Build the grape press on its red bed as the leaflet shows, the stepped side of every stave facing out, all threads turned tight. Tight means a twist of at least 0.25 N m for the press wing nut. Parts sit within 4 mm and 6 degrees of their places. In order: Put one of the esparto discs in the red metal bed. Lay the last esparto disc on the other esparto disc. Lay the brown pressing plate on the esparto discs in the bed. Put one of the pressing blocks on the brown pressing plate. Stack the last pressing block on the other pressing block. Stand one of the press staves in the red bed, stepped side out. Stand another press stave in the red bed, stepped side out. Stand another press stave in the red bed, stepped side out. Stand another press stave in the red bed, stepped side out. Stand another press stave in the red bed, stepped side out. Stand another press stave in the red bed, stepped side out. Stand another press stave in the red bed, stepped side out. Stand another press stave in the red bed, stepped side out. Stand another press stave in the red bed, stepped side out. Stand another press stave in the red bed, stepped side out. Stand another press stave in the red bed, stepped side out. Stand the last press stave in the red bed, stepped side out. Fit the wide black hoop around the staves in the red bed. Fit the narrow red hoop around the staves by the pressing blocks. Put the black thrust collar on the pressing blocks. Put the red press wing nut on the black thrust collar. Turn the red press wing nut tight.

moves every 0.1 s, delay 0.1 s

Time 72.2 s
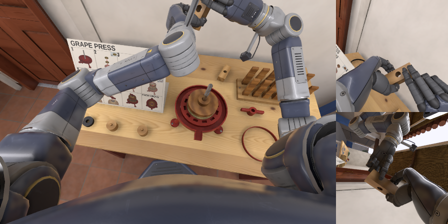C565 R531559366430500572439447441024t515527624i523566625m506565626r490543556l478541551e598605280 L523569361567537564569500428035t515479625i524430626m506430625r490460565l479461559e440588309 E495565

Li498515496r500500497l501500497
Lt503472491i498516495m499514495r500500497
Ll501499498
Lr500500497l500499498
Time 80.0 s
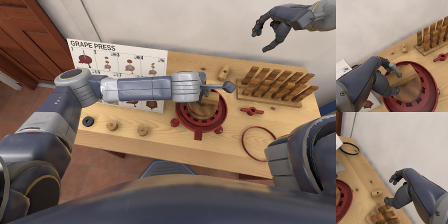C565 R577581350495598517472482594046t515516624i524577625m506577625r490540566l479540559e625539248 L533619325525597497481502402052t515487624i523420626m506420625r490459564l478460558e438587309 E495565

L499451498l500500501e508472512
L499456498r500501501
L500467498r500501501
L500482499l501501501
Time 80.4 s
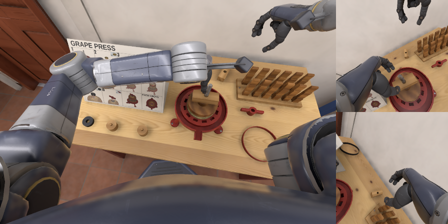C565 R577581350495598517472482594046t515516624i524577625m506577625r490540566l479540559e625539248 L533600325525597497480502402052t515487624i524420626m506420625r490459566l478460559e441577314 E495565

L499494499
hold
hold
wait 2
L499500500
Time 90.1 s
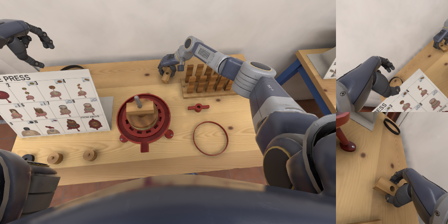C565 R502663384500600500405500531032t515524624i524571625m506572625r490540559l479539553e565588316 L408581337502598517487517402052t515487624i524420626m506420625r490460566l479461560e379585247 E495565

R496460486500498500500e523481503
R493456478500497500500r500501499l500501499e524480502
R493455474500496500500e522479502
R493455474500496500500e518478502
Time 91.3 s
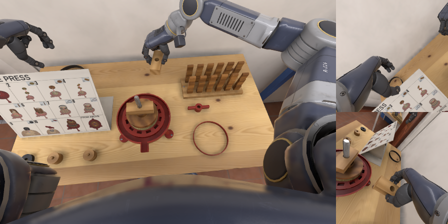C565 R491607355500600500401500514032t515524624i524571625m506572625r490542556l478542551e586560317 L408581337502598517487517402052t515487624i524420626m506420625r490460566l479461560e379585247 E495565

R487467462500494500500e497481502
R486473458499493500500e495481502
R485482455499493500500
R484491453500492500500
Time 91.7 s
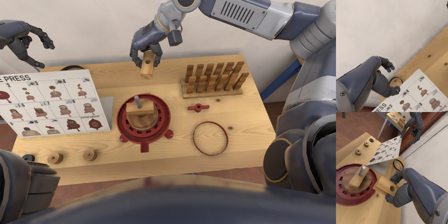C565 R484594338500600500400500505032t515524624i524571625m506572625r490542556l478542551e585551318 L408581337502598517487517402052t515487624i524420626m506420625r490460566l479461560e379584247 E495565

R484497452500492500500e491494504
R484502452499493500500e488495505
R488507461500494500500e487500505
R492510473500495501500e492503503
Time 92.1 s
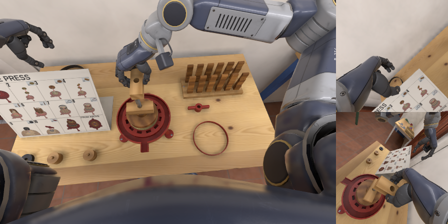C565 R477593317501600500400501494032t515524624i524571625m506572625r490542556l478542551e581548320 L408581337502598517487517402052t515487624i524420626m506420625r490460566l479461560e379585247 E495565

R496507486
R500501495
hold
hold
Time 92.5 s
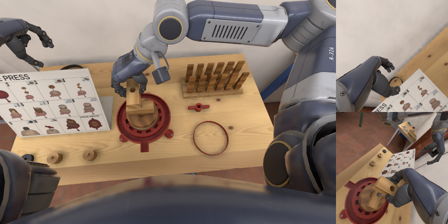C565 R475595312500600500400500491032t515524624i524571625m506572625r490542556l478542551e578548321 L408581337502598517487517402052t515487624i524420626m506420625r490460566l479461560e379584248 E495565

hold
R502506500
R503512501
R503516500
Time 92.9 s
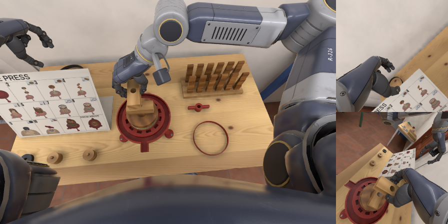C565 R475597313500600500400500491032t515524624i524571625m506572625r490542556l478542551e579549321 L408581337502598517487517402052t515487624i524420626m506420625r490460566l479461560e379584248 E495565

R501519499
R501526499
R501531499e499514500
R501528499e500512499
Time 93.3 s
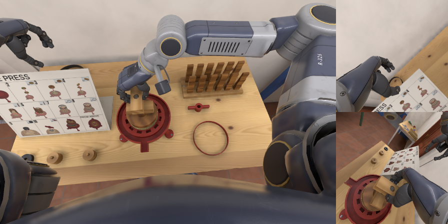C565 R475608313500600500400500490032t515524624i524571625m506572625r490542556l478542551e579554321 L408581337502598517487517402052t515487624i524420626m506420625r490460566l479461560e379584248 E495565

R501520499e500510500
R501510499
hold
hold
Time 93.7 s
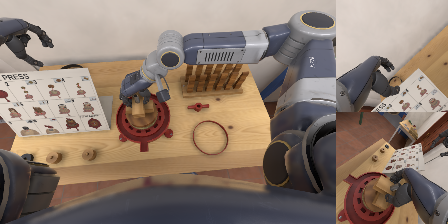C565 R475614313500600500400500490032t515524624i524571625m506571625r490542556l478542551e579558321 L408580337502598517487518402052t515487624i524420626m506420625r490460566l479461560e379584248 E495565

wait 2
R502501499t502521494i498489497m500491497r500501500
Rt501507498i499496499m500497499
Rt500499500i500501500m500501500r500499500
Rt500498500i501502500m500502500r500499500
Rt500497500i501503500m500503500
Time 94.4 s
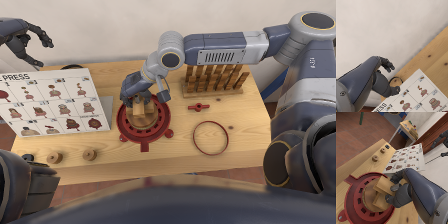C565 R475615313500600500400500490036t515522624i523573625m506573625r490542556l478542551e579558321 L408580337502598517487517402052t515487624i524420626m506420625r490460566l479461560e379584248 E495565

Rt500496500i500504500m500504500 L502499499
Rt500491500i500507500m500508500r500500503l500498504
Rt500493500i500505500m500505500r500499504l500499503
Rr500499507l501498505
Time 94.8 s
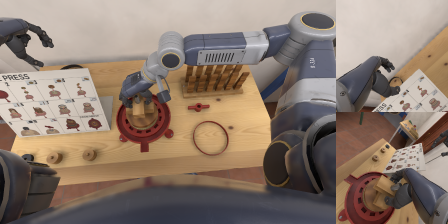C565 R476615313500600500400500491049t515516624i524579625m506580625r490542558l478541553e579558321 L408580337502598517487517402052t515487624i524420626m506420625r490460566l479461560e379584248 E495565

Rl501499502
R501497499r500500504l500500502
R501488499l500500502
R501477499r500500502
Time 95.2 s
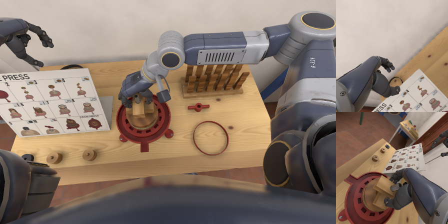C565 R476614313500600500400500491052t515513624i524580625m506581625r490541564l478540556e579558321 L408580337502598517487517402052t515487624i524420626m506420625r490460566l479461560e379584248 E495565

R501468499
R501464498l500500502e500481500
R501469498e499482500
R501477499l501500501e498489500
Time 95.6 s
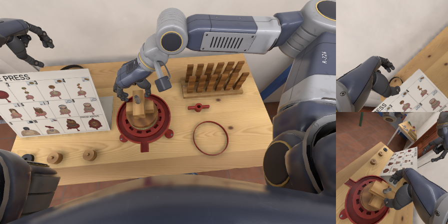C565 R476601313500600500400500491052t515513624i524580625m506581625r490541566l478540558e579553321 L408581337502598517487517402052t515487624i524420626m506420625r490460566l479461560e379585248 E495565

R501487500l501500501e499495500
hold
hold
hold
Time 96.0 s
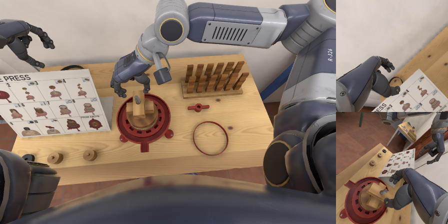C565 R475597313500600500400500490052t515513624i524580625m506581625r490541566l479540560e579549321 L408581337502598517487517402052t515487624i524420626m506420625r490460566l479461560e379585247 E495565

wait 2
R501498498 L501498499
R501494499e500495500 L501494499e500494501
R501488499e500488500 L501487499e500488501
R501482499e500483500 L501481499e500482501
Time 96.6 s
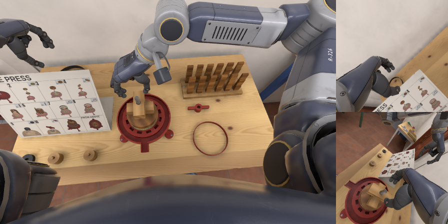C565 R475596313500600500400500491052t515513624i524580625m506581625r490541566l479540560e579550321 L408581337502598517487517402052t515487624i524420626m506420625r490460566l479461560e379585247 E495565

R502477498e500480500 L502477498e499478502
R502475499e500480500 L502475498e499477503
R501476499e500480500 L502476499e499478503
R501480499e500481500 L501480500e500480501
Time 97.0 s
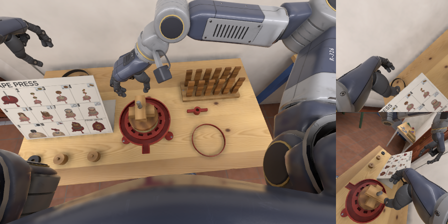C565 R476595313500600500400500491052t515513624i524580625m506581625r490541566l479540560e579550321 L408580337502598517487517402052t515487624i524420626m506420625r490460566l479461560e379585248 E495565

R501480499e500481500 L501479499e500480501
R501480499e500481500 L501480499e500481501
R501481499e500482500 L501481499e500482501
R501481499e500483500 L501481499e500481501
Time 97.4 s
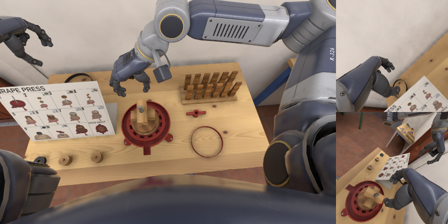C565 R475595313500600500400500491052t515513624i524580625m506581625r490541566l479540560e579549320 L408580337502598517487517402052t515487624i524420626m506420625r490460566l479461560e379584248 E495565

R501480499e500482500 L501479499e500480501
R501480499e500481500 L502479499e500480501
R501481499e500481500 L502481498e501481500
R502480499e500480500 L501480498e500480500
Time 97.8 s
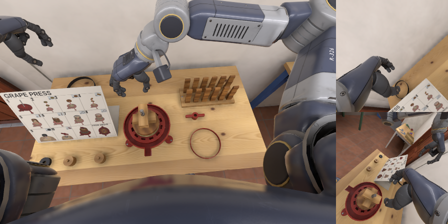C565 R475595313500600500400500491052t515513624i524580625m506581625r490541566l479540560e579550320 L408580337502598517487517402052t515487624i524420626m506420625r490460566l479461560e379584248 E495565

R502480499e501481500 L501480499e500480501
R501480498e500482500 L501479499e500480502
R501482498e500482500 L502481499e501482501
R501486499e500484500 L502486499e502485499
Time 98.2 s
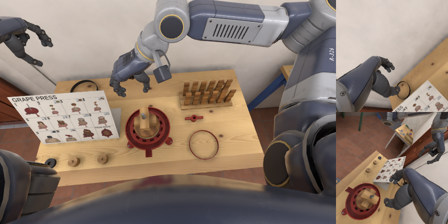C565 R475595313500600500400500491052t515513624i524580625m506581625r490541566l479540560e579550320 L408580337502598517487517402052t515487624i524420626m506420625r490460566l479461560e379585248 E495565

R502493499e501491500 L502493499e502492499
hold
hold
hold
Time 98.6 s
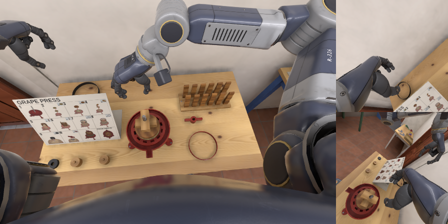C565 R476597313500600500400500491052t515513624i524580625m506581625r490541566l479540560e579550321 L408582337502598517487517402052t515487624i524420626m506420625r490460566l479461560e380585247 E495565

hold
R503500500500501500500t500501500i500499500 L501498498
R513507504500506500500t500503500m500499500
R525515509500511500500t501509500i499496500m500496500r500500498l500500499
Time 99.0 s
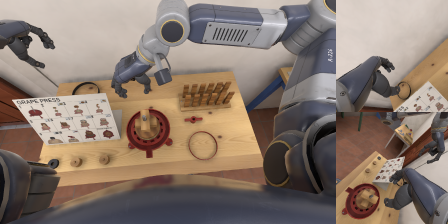C565 R476597313500600500400500492052t515514624i524580625m506581625r490541566l479540560e579550320 L408582337502598517487517402052t515487624i524420626m506420625r490460566l479461560e380585247 E495565

R536521514500515501500t500501500i500499500m500499500r500499500l500499500e535508483
R543525518500517500500t500509499i499495499m500496499r500500499l500500499e539508478
R544527518500518500500t500501500i500497500m500497500r500500501l500500501e539507475
R543527518500519500500t500503500i500496500m500496500e536509473 Le499501502
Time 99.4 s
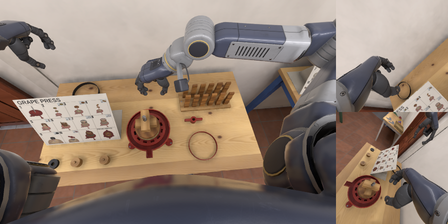C565 R492608320500600500401500516040t515521624i523576625m506577625r490540565l478539559e594552313 L408582337502598517486517402052t515487624i524420626m506420625r490460566l479461560e379585247 E495565

R542526519500519500500t500501501i500496501m500496501e533510471
R542527518500518500500t500503500i500496500m500496500e528512471
R543528518500518499500t500503500i500495500m500496500e526511471
R543528518500518499500t500504500i500495500m500495500e523513471
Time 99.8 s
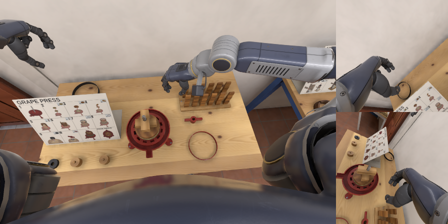C565 R511620329499600499410499543034t515523624i523571625m506572625r490540566l478539560e609557300 L408582337502598517487517402052t515487624i524420626m506420625r490460566l479461560e379585247 E495565

R543527519501518500500i500495500e519514471 L501499499
R543526519501519500500t500503500m500496500e517514471
R543527518500519499500t500504499i500497499m500498499l501500499e513515474
R543527518500518499500t501512497i499494498m500494498r500500497l501500498e510518475
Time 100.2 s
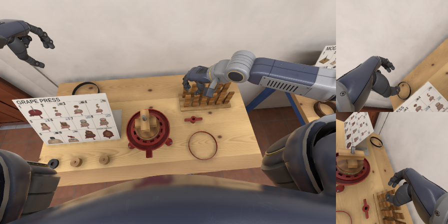C565 R530632337499600500426499567024t515527624i523565625m506567625r490540566l478539560e617563287 L408581337502598517487517402052t515487624i524420626m506420625r490460566l479461560e379585247 E495565

R542527519500518500500t500501500i500499500m500499500r500499500l501500500e507519477
R542527519500519500500t500505499i500497500m500497500r500500499l500500499e505518479
R543527519501519499500t499497501i501502501m500501501r500500501l500500501e502519482
R543527518501518499500t499496501i501503501m500501501
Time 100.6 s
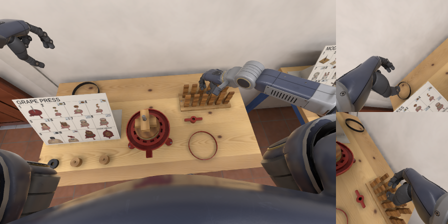C565 R549645346499600499448500585015t516533623i523562625m506563624r490540565l479539559e621571276 L408581337502598517487517402052t515487624i524420626m506420625r490460566l479461560e379585248 E495565

R542527518500518500500r500500501
R542527519500519500500i500502500
R543527519500519499500
R541527518501518499500e493519496
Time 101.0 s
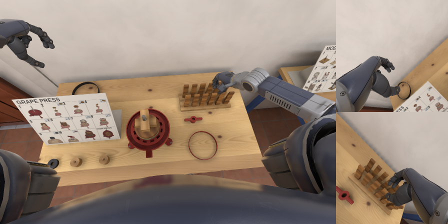C565 R568657354499600499474500597022t515529624i524565625m506565625r490540566l479539559e620580270 L408581337502598517487517402052t515487624i524420626m506420625r490460566l479461560e379585248 E495565

R532526514501514500500e492517499
R521523509500509500500
R511513504500505499500
hold
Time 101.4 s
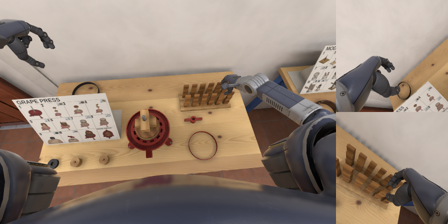C565 R580668360499600499492501600022t515528624i524565625m506565625r490540566l479539560e617588268 L408581337502598517487517402052t515487624i524420626m506420625r490460566l479461560e379585247 E495565

hold
hold
hold
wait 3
R499500499
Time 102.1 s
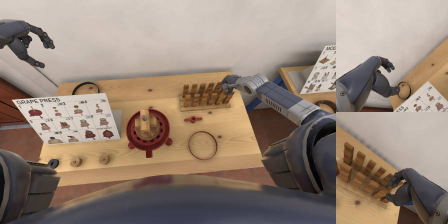C565 R580668360500600500493500600022t515528624i524565625m506565625r490540566l479539560e616589268 L408581337502598517487517402052t515487624i524420626m506420625r490460566l479461560e379585247 E495565

hold
hold
R500499500
hold
R500501499
